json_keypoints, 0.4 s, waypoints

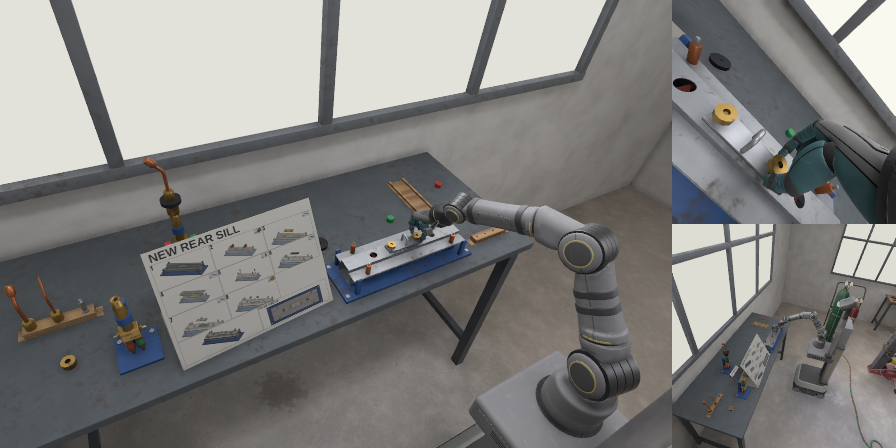R 619 48 95, 0 0 -100, 100 -2 0, 16, tips 13 20 105, 13 60 105, 6 38 59. Base. Camera -41 746 960, 63 -39 -67, -48 -88 7
{"arm": {"points": [618.4, 47.3, 215.3, 600.9, 47.8, 95.2, 637.0, 47.3, 95.4], "thumb": [13.0, 20.0, 105.1], "index": [13.3, 59.7, 105.5], "middle": [5.5, 37.7, 58.8]}, "base": [0.0, 0.0, 0.000]}

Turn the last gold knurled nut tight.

{"arm": {"points": [618.5, 47.2, 215.3, 606.7, 47.6, 95.2, 631.3, 47.3, 95.3], "thumb": [-0.1, 29.1, 104.3], "index": [26.2, 51.4, 104.7], "middle": [5.5, 37.7, 58.0]}}
